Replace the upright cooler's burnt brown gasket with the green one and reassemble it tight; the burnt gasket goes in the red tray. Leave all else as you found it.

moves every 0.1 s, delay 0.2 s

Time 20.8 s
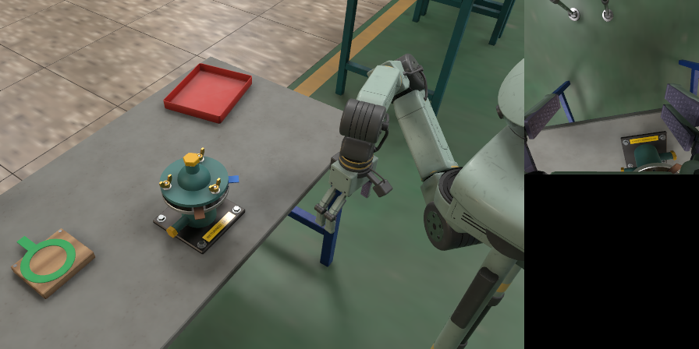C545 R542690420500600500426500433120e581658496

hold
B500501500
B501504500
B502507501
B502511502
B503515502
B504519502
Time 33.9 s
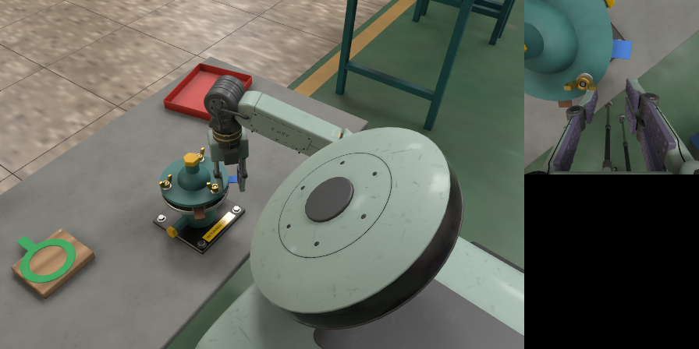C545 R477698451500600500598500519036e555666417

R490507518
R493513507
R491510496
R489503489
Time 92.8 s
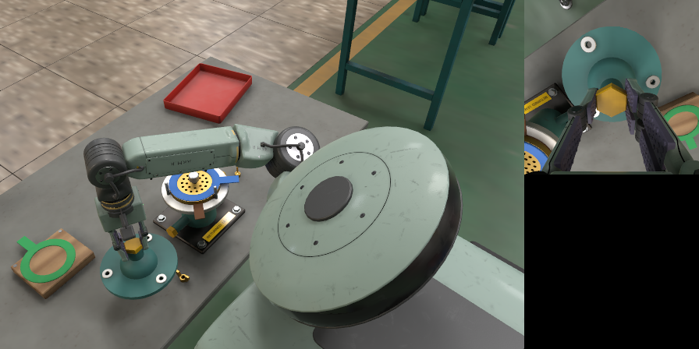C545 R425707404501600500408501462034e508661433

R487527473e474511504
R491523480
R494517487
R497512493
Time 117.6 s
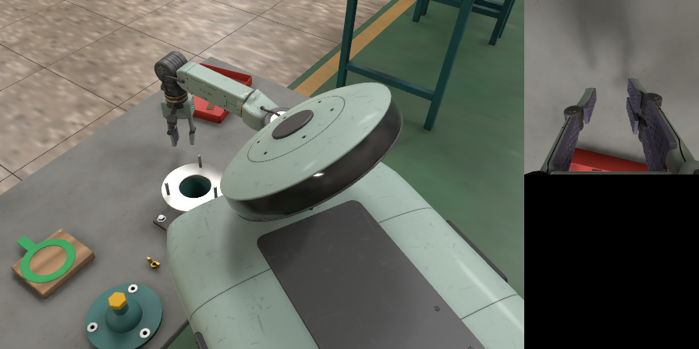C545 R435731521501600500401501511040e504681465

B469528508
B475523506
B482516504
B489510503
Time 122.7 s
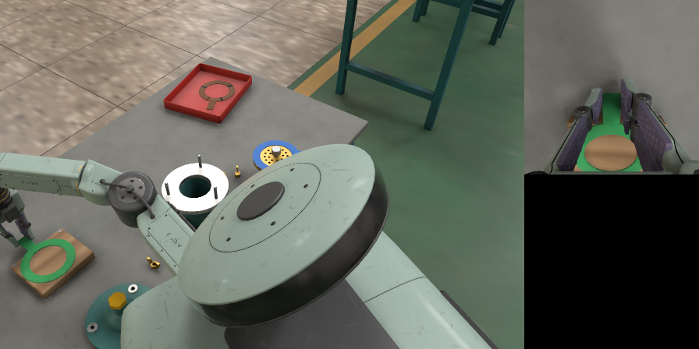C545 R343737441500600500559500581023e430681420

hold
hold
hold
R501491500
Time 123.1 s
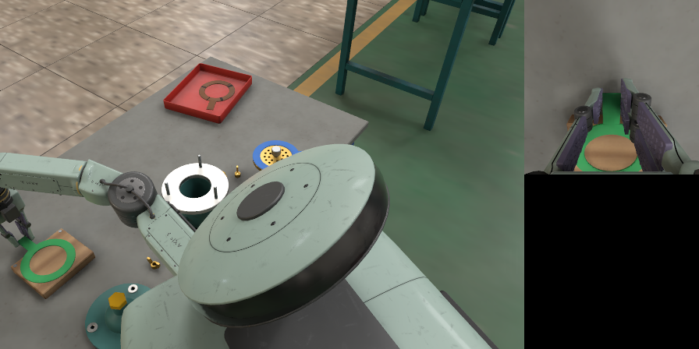C545 R343737441500600500559500581023e430681420

R505481500500497501500
R514471500500491500500
R525465499500484500500
R537462499499478499500
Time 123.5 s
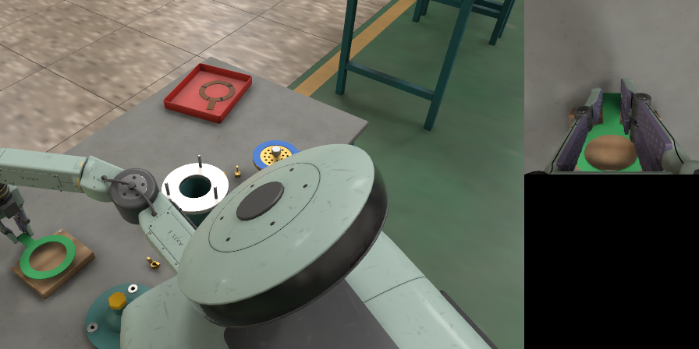C545 R345729441500600501554500584023e434677422

R545463499499473499500
R549465499499469499500
R551465498499467499500
R551465499499465499500
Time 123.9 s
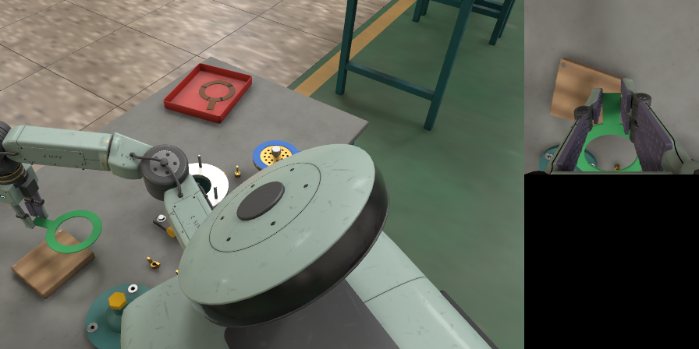C545 R366712440499600501511499599023e453667430

R548467499499465499500
R541473499499470498500
R533480499499475498500
R530490499500478499500
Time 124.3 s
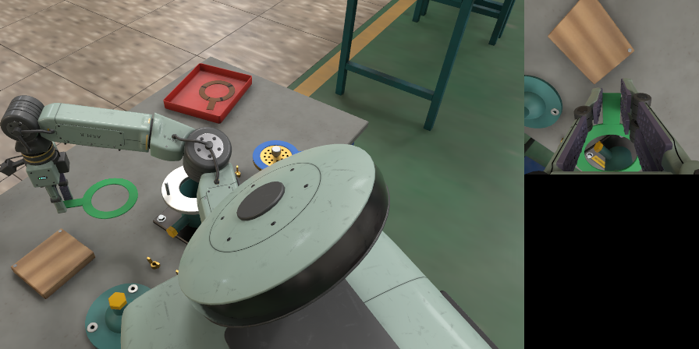C545 R384699439499600501468499595023e472661434

R534497499500478499500
R544501499499473499500
R554501499499466499500
R559501499499464499500
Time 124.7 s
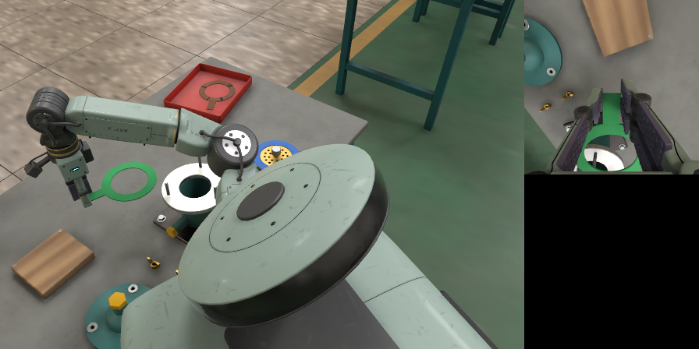C545 R400697438499600501436499577023e486662436

R560501498499464499500e556507496
R559502498499465499500e558501489
R562501498500466499500e559501484
R560501499500469499500e557500479
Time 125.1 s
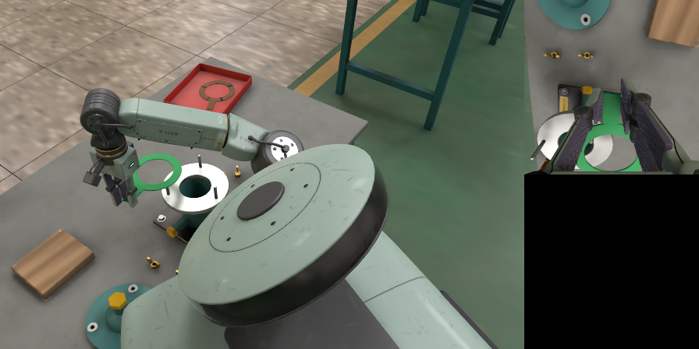C545 R429698437499600501404499526023e512666435

R559501499499471499500e556498473
R550501499499478499500e546498473
R541501499500484499500e536497475
R528500499500489499500e525493479
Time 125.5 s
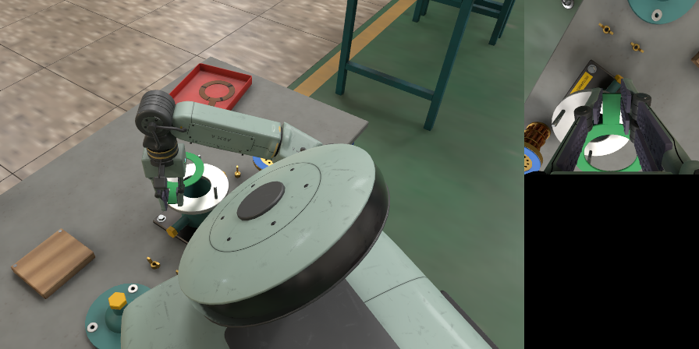C545 R453698436499600500401499488023e535667424

R517500500500494499500e514495487
R508500501e506499494
Re502500498
R500500500
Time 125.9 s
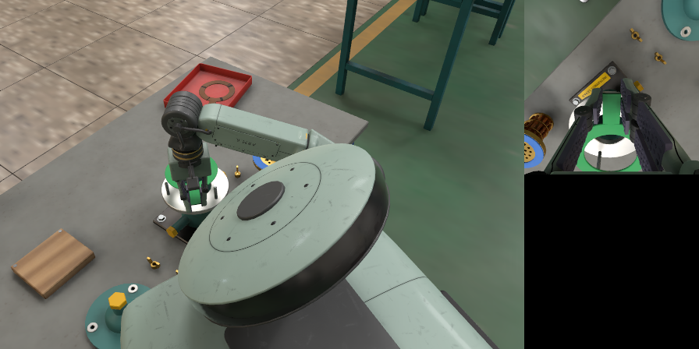C545 R459698436500600500402500480023e543666418

hold
hold
R500500500500499500500
R500501501
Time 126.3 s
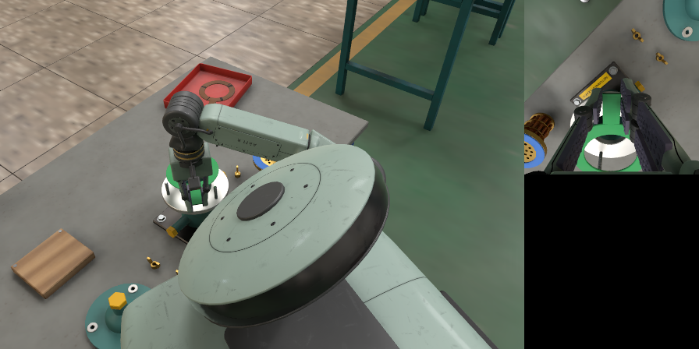C545 R459698436500600500402500480023e543665417

R501504502500500500500
R501506502
R501505501
R500506501
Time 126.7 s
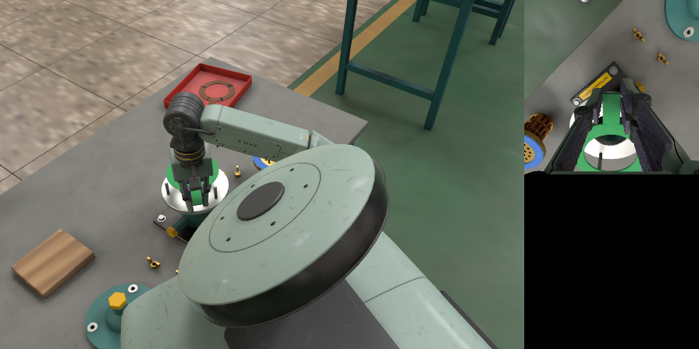C545 R460700437500600500402500479023e543666418

R500510500
R500514500
R500516500
R500516500
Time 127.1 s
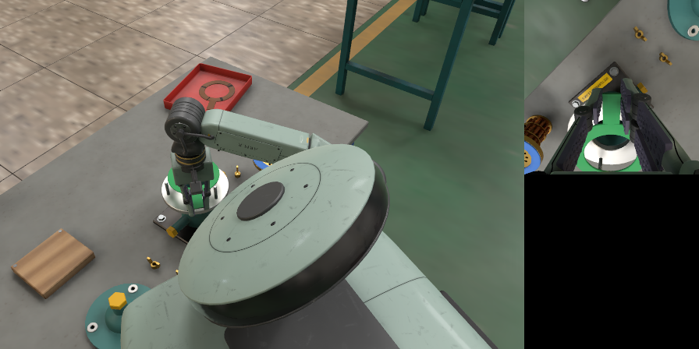C545 R460705437500600500402500479023e544669418

R500514500
R500512500
R500509500
R500505500
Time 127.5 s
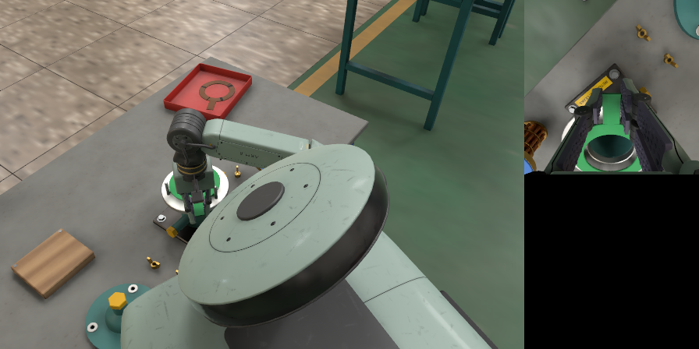C545 R460711437500600500402500479023e545672419

hold
hold
R500501500500500500517
hold
hold
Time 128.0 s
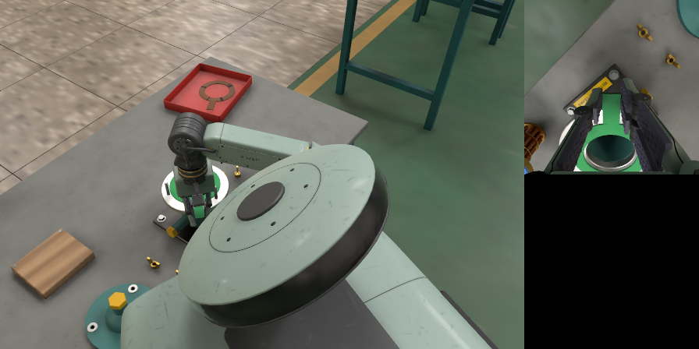C545 R460712437500600501402500479023e545673419

hold
hold
hold
R502493502
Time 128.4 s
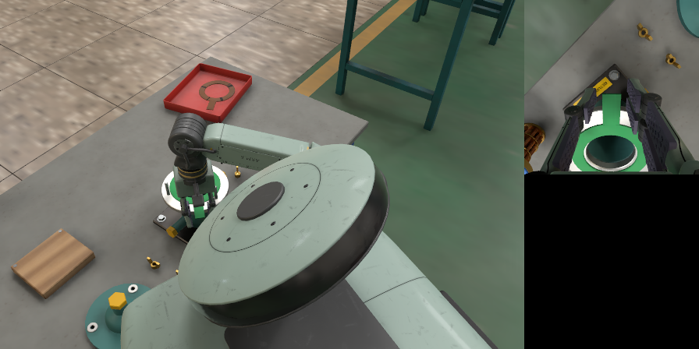C545 R460712437500600501402500479040e545673419

R504480504499501500500
R511472514499503500504
R523472529500505500500e506488489
R532479540500506500500e510481481
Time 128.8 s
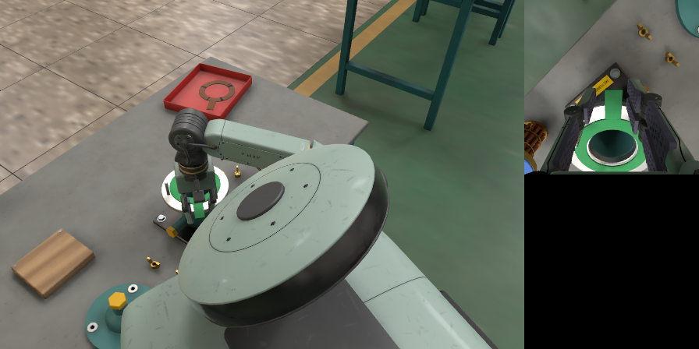C545 R461706438500600500402500481040e545670418

R536488545500507499500e509486484
R533496540501507499500e506497492
R526500532501505500500
R523503529501505500500
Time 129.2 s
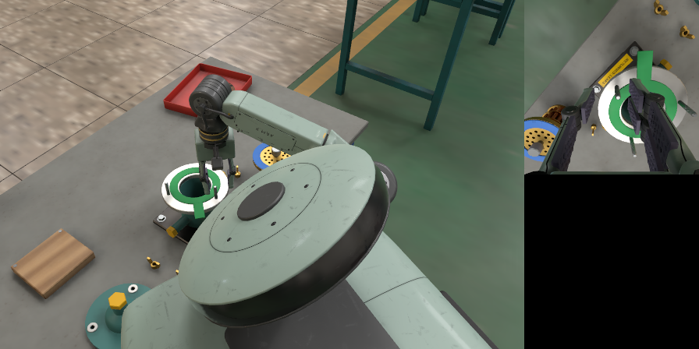C545 R475698455500600499400500490044e549666412

R528506535501506499500
R533509542500507499500
R537510547500508500500
R538510548501508500500
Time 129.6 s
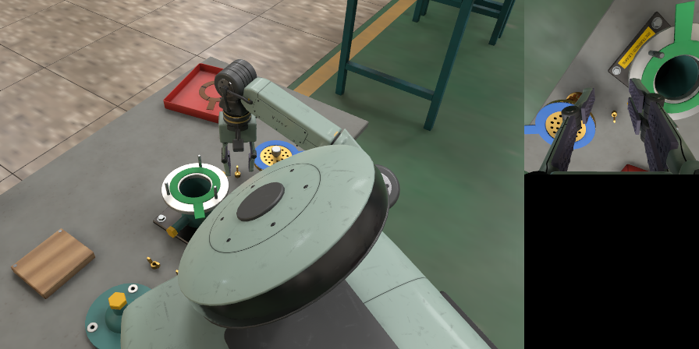C545 R489700472500600499400500500044e550669413

R535510545501507499500
R529508536501505499500
R519505525501503499500
R511503514
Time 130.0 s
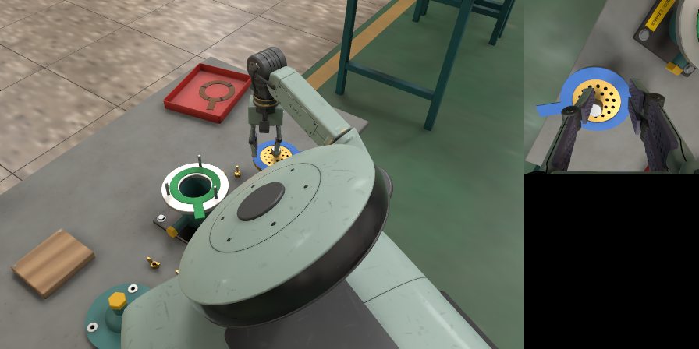C545 R503704490499600499401499510044e547672417

hold
R500501501
hold
hold
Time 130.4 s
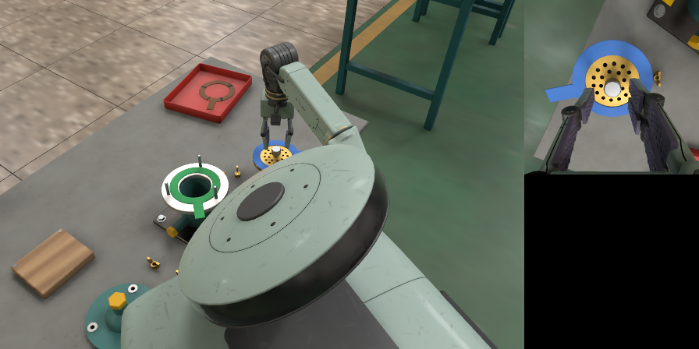C545 R507705495500600500401500512044e546672418

R499508500
R498516499
R499519499
R500515500
